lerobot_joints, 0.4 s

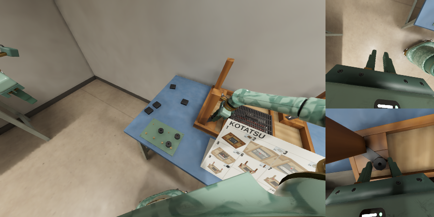R joints 58 72 -78 86 104 -59 -20, 459 -449 72, 18 18 -97, 73 -69 0, 45. L joints 102 59 -82 90 120 -113 24, 555 382 359, 21 5 -98, -67 -72 -18, 21. Torso joints 309. Base. Head -15 50. Camera 152 -20 640, 62 -17 -77, -26 -97 0
{"right_j1.pos": 57.7, "right_j2.pos": 71.8, "right_j3.pos": -78.0, "right_j4.pos": 86.4, "right_j5.pos": 103.8, "right_j6.pos": -58.8, "right_j7.pos": -20.1, "right_grip.pos": 41, "left_j1.pos": 102.1, "left_j2.pos": 59.2, "left_j3.pos": -81.9, "left_j4.pos": 90.5, "left_j5.pos": 120.4, "left_j6.pos": -112.9, "left_j7.pos": 23.7, "left_grip.pos": 19, "t1.pos": 308.6, "forward.pos": 0.0, "left.pos": 0.0, "turn_left.pos": 0.0, "pan.pos": -15.1, "tilt.pos": 49.9}

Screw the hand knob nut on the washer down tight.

{"right_j1.pos": 59.1, "right_j2.pos": 62.8, "right_j3.pos": -72.5, "right_j4.pos": 70.8, "right_j5.pos": 119.0, "right_j6.pos": -83.0, "right_j7.pos": -77.9, "right_grip.pos": 41, "left_j1.pos": 102.1, "left_j2.pos": 59.2, "left_j3.pos": -81.9, "left_j4.pos": 90.5, "left_j5.pos": 120.4, "left_j6.pos": -112.9, "left_j7.pos": 23.7, "left_grip.pos": 19, "t1.pos": 308.6, "forward.pos": -0.1, "left.pos": 0.0, "turn_left.pos": 0.0, "pan.pos": -15.1, "tilt.pos": 49.9}
